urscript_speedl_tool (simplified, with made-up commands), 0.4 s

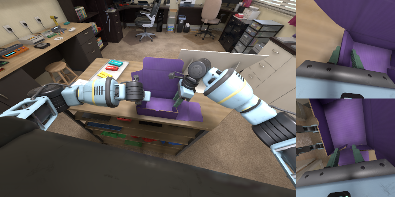R 151 428 326, -24 97 -6, 13 9 99, 39. L -34 461 380, 10 84 54, 99 -2 -15, 35. Base. Head 12 51. Camera 504, 0 77 63, 100 0 0

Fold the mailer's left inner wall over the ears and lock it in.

right: speedl(in_tool([0.000, 0.000, 0.000, 0.00, 0.00, 0.00]), a=5)
right: rq_move(156)
left: speedl(in_tool([-0.001, -0.027, 0.007, 0.05, 0.01, 0.00]), a=5)
left: rq_move(217)
set_base([0.000, 0.000, 0.000])
set_head([0.00, 0.00])
